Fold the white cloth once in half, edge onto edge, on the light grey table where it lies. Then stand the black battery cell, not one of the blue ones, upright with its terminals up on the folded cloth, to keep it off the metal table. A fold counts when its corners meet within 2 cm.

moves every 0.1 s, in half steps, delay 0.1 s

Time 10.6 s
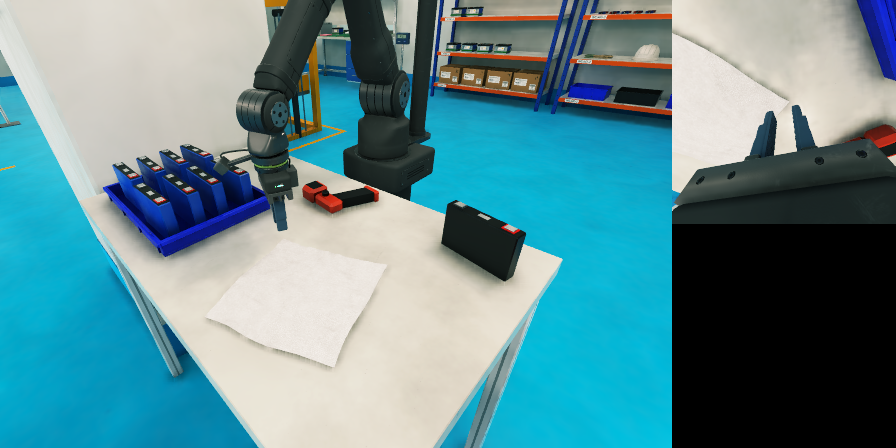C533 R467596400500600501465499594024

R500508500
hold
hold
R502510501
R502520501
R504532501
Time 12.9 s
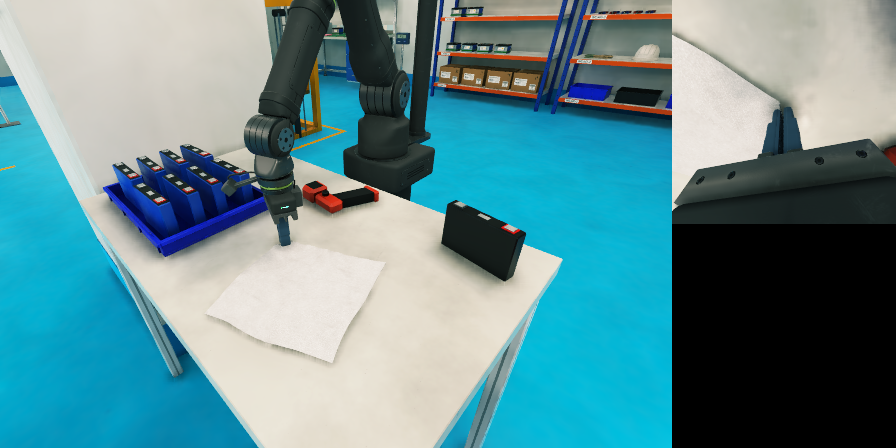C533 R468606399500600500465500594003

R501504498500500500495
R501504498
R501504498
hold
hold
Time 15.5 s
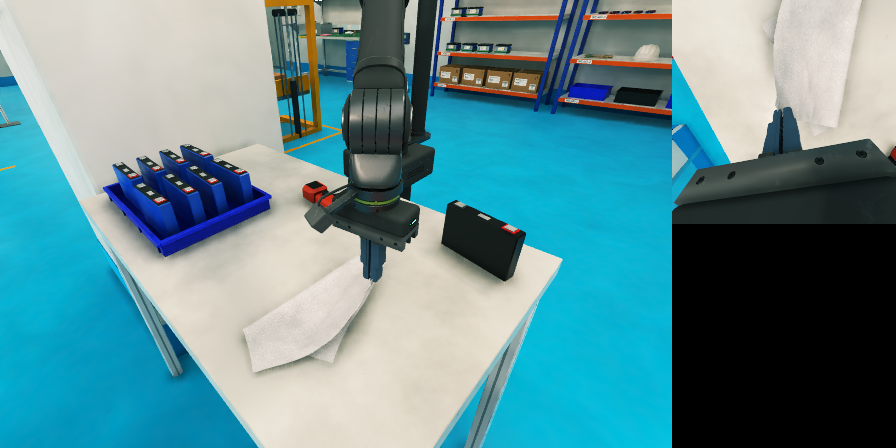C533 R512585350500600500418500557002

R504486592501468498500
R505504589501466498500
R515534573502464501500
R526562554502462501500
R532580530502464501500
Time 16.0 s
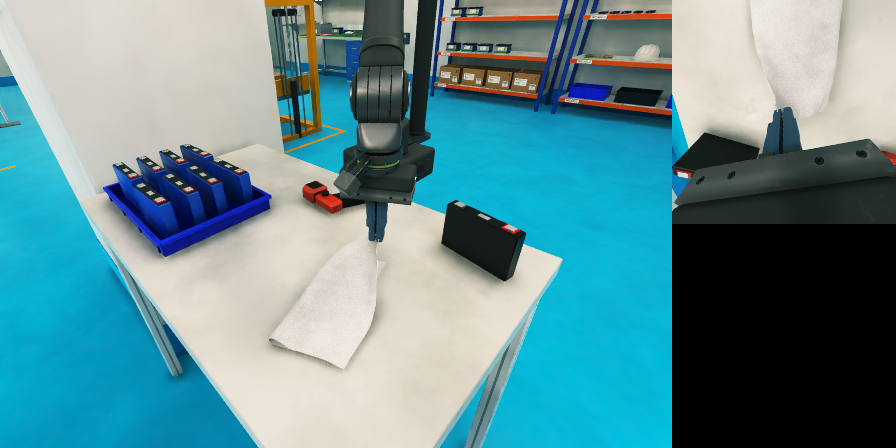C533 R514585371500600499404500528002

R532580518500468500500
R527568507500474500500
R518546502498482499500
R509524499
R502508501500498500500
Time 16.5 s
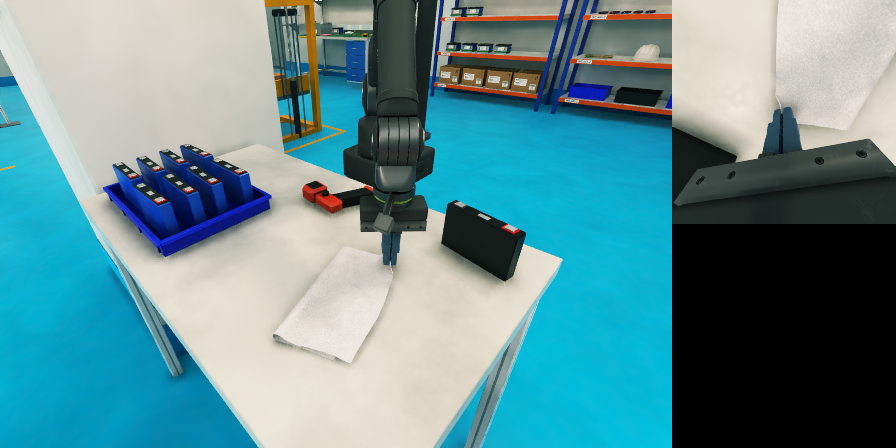C533 R521603376500600500400500502002

hold
hold
hold
R500500500500500500532
hold
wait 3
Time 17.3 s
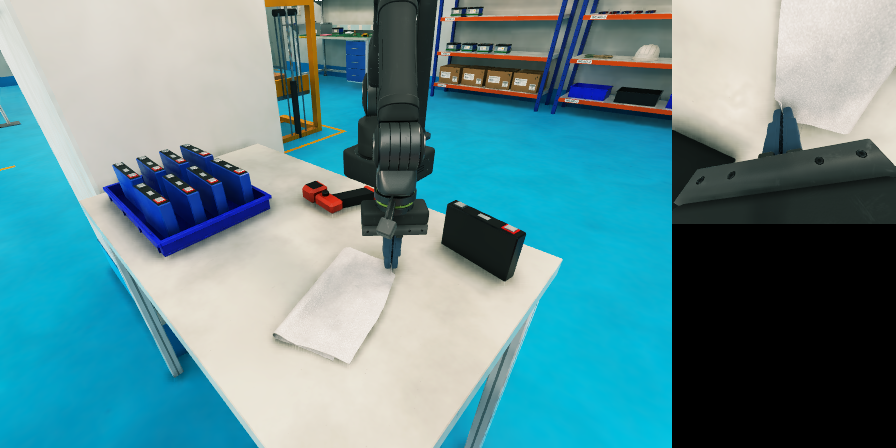C533 R522604376500600500400500502008

hold
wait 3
R500498500
R500494500
R500488500
R500482500500500500505
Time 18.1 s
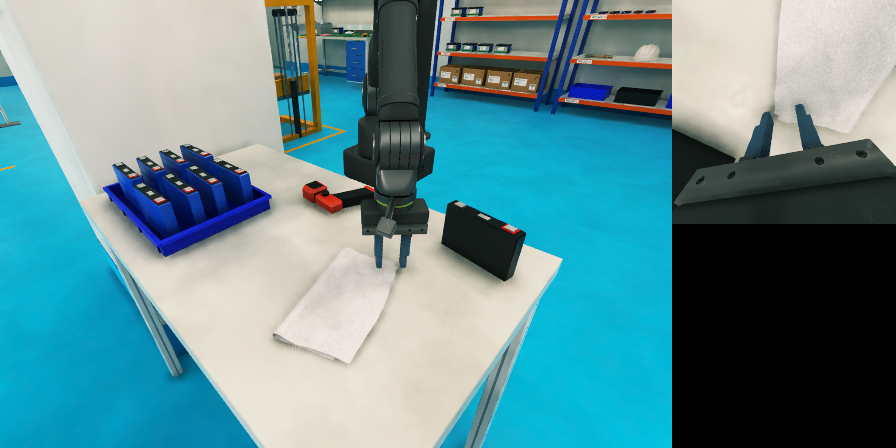C533 R522604376500600500400500502034

R500472500
R500468500500500500506
R500476500
R500486500
R501494498
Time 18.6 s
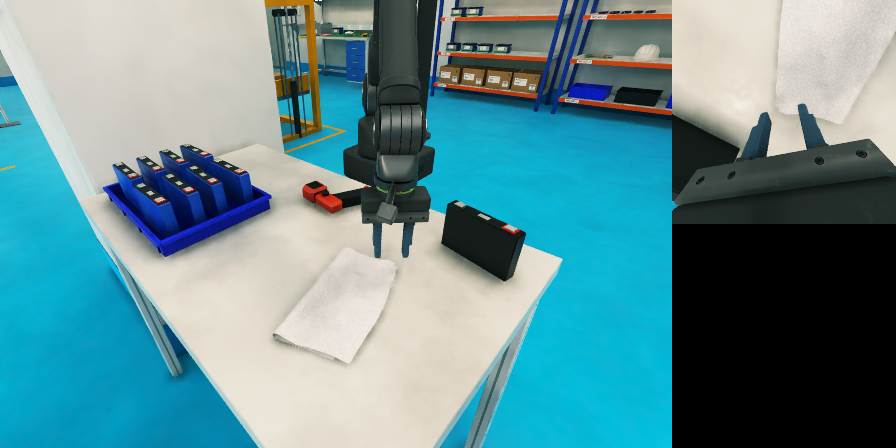C533 R522597376500600500400500502040

hold
R500500500
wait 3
R498500495500504500500
R494500487500508500500
R489500477500516500500
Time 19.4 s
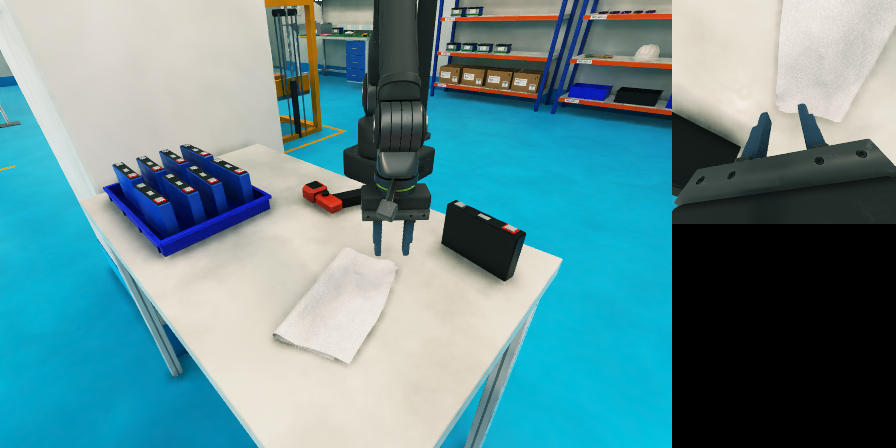C533 R522596376500600500400500503040

R484500467500522500497
R481502457500530500500
R479502452500534500500
R476502447500536500500
R476502447500538500496
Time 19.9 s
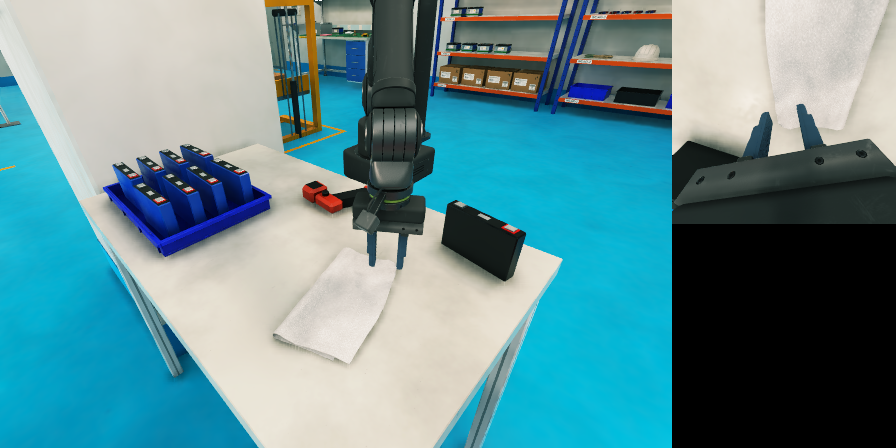C533 R518597366500600500403500524037

R476502447500538500500
R476500447498536499500
R476502447498536499500
R476500447500536500496
R476500447499536502500
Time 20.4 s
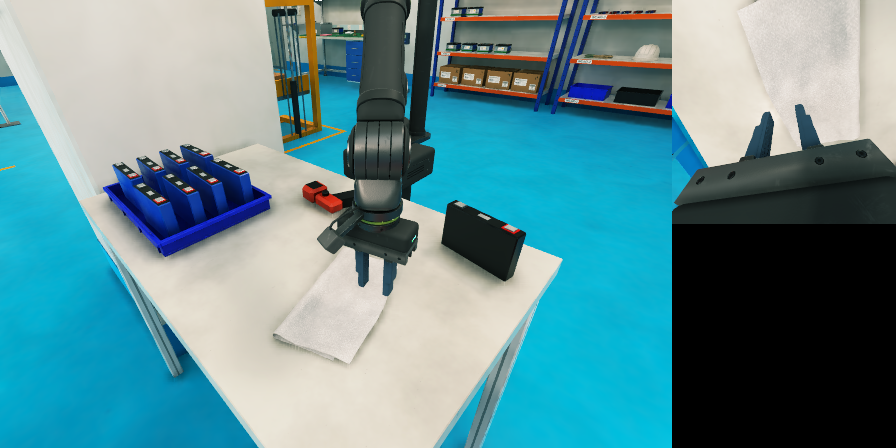C533 R512597352500600500417500555033

R474502446499538502500
R476502447500538500500
R476502447498536499497
R476500447498536499500
R477500450500536500500
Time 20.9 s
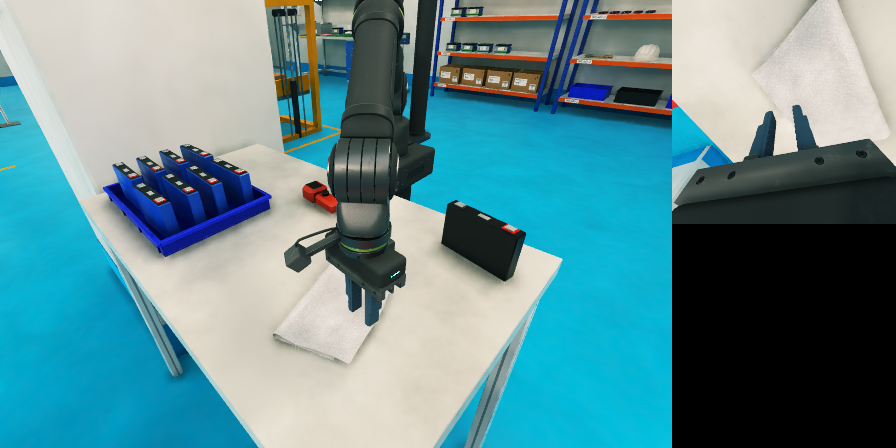C533 R506597338500600500440500580026

R480502455500532500500
R482502460499526502500
R488500473499518502500
R493500483500512500500
R496500492
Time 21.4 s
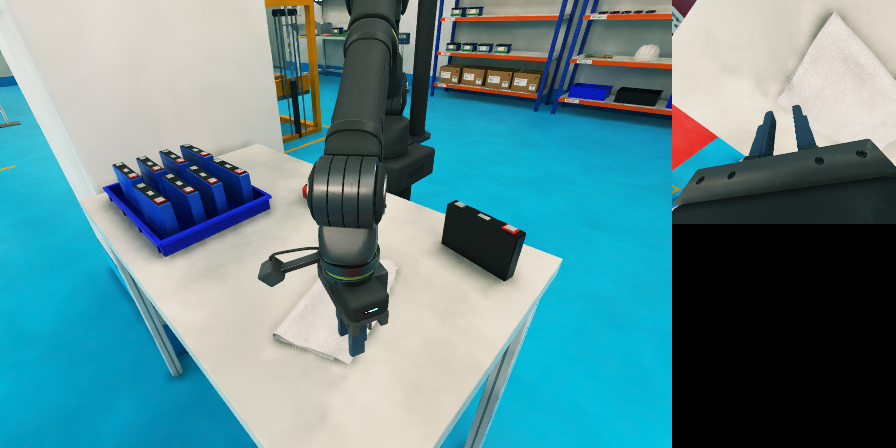C533 R501597327500600500463499593026

hold
hold
R500502500498504499500
R500504500498508499500
R499506502500514500500
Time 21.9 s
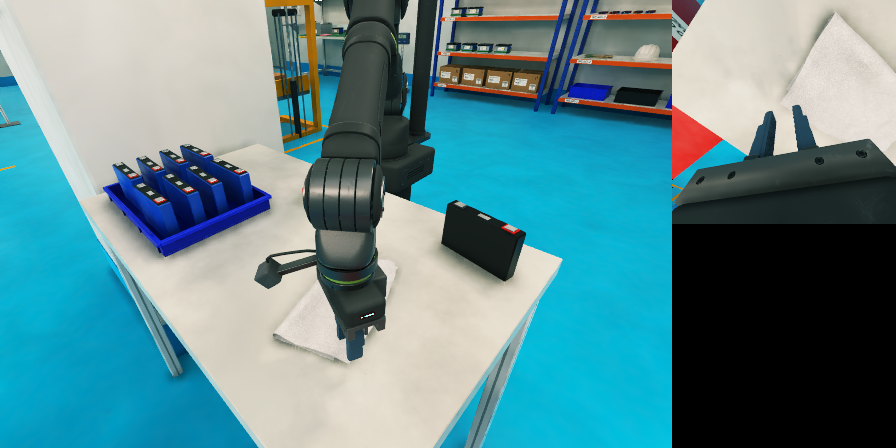C533 R501598326500600500466500594026

R500510500500520500500
R498514499500528500500
R498516499500532500500
R500516500500534500500
R500516500500534500500
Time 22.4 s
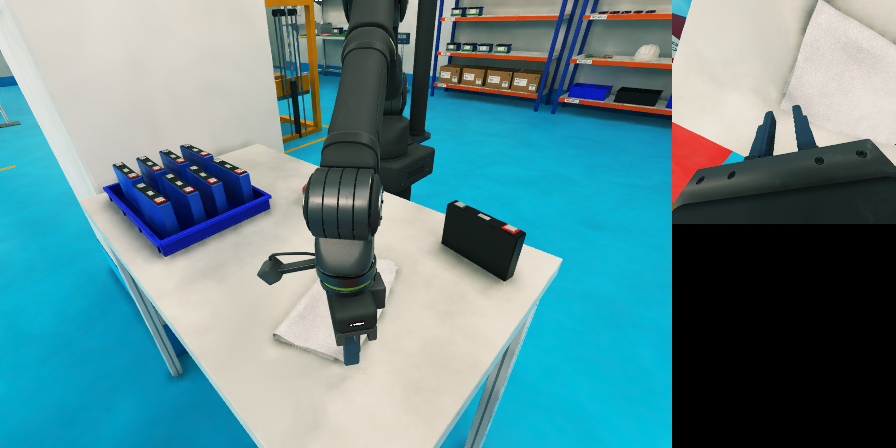C533 R500601326500600500486500599026

R500518500500530500500
R498518499500524500500
R500518500500514500500
R500516500500508500500
R500510500
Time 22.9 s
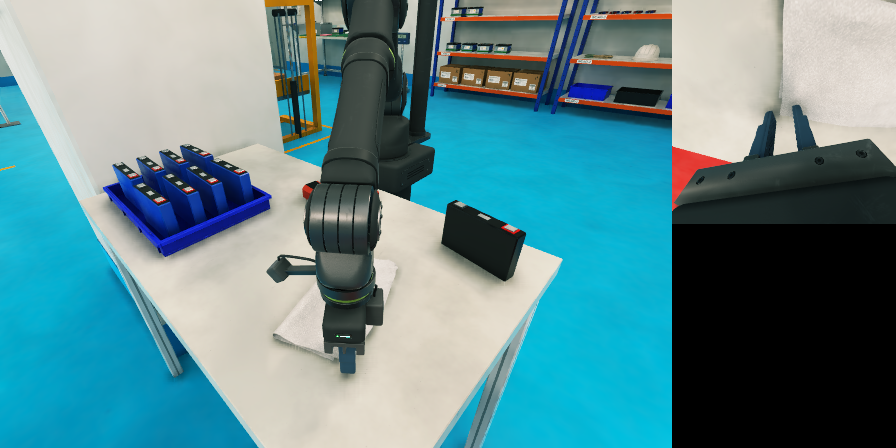C533 R500605326500600500510500600026

hold
hold
R500504500500500500494
R501504503500500500490
hold
R501504504500498500487
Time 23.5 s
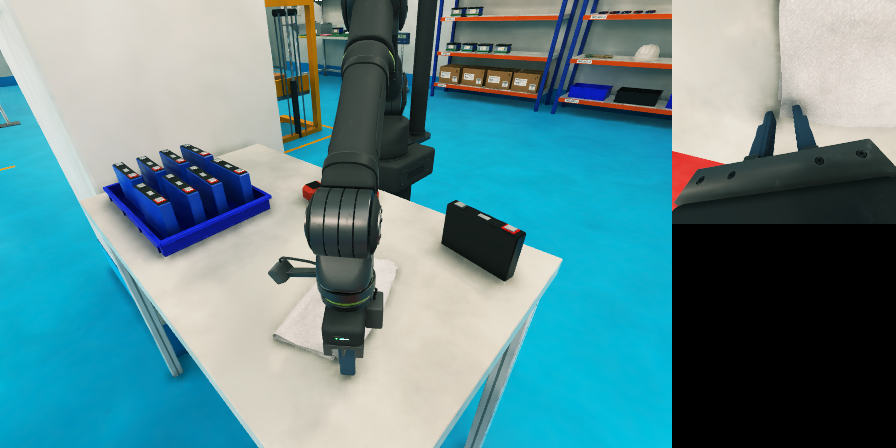C533 R500606326500600500512500599025

hold
R501504503499500502494
R501504504499500502494
R501504504500500500495
hold
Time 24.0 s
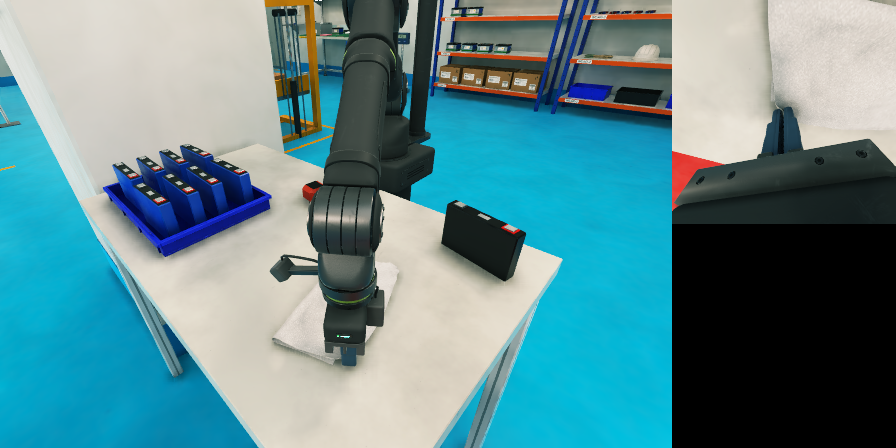C533 R500606327500600500511500599002

R501504503
R501504504
hold
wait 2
R499490504
R497474508
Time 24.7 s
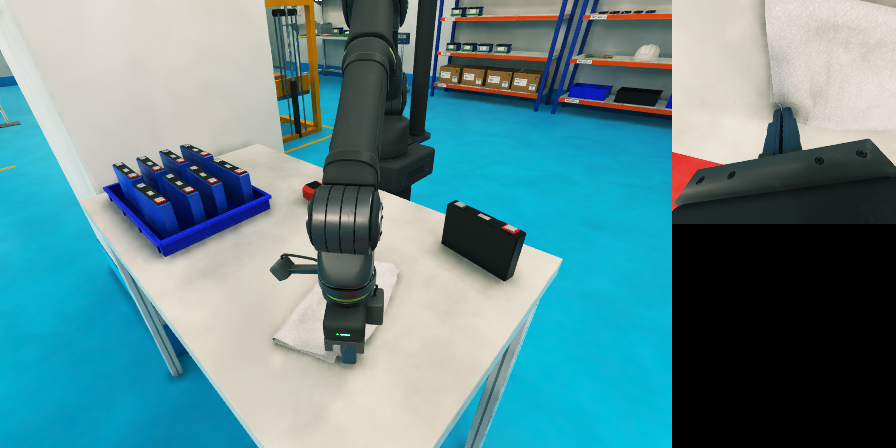C533 R500606327500600500512500599002

R489458513
R480452521
R468460531
R463476534
R473510516
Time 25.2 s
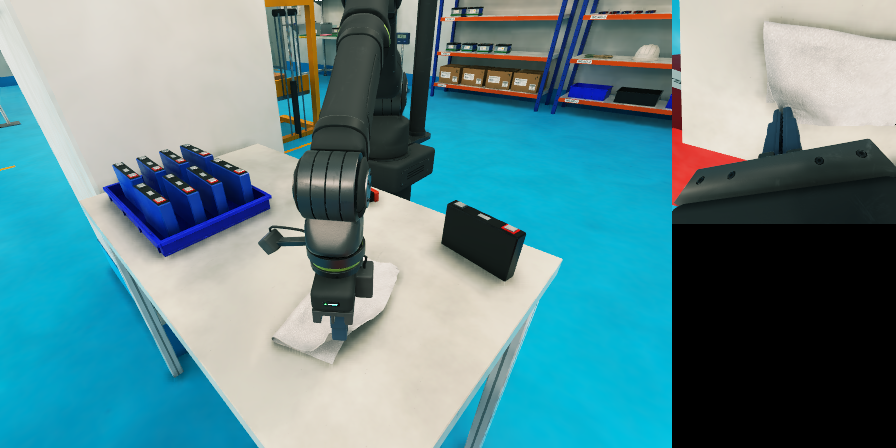C533 R496597332500600500511500599002

R494538492
R507546481
R508534482
R506520489
hold
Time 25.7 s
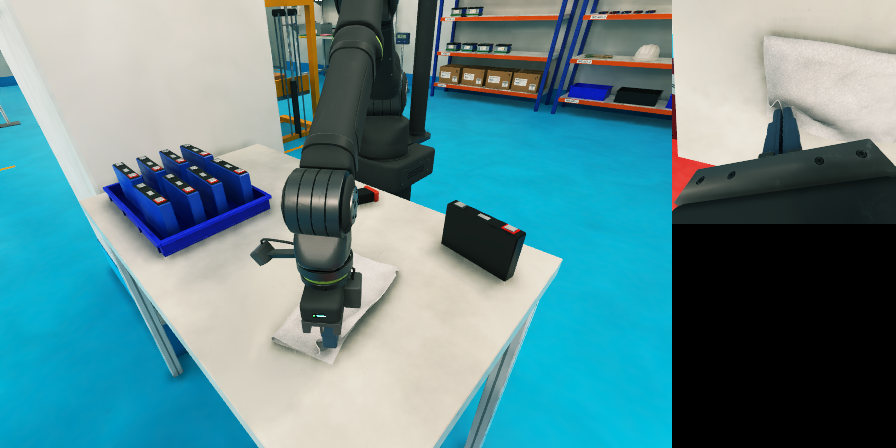C533 R494603331500600501511499599002

R501500498
hold
hold
R504500495
R508502490
